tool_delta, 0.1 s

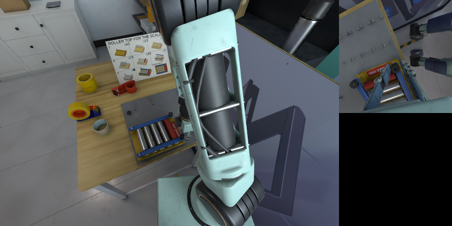R 77 650 338, 1 100 1, 25 0 -97, 37. Camera 735, 0 80 60, 100 0 0

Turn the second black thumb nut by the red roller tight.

R499500500500499442500
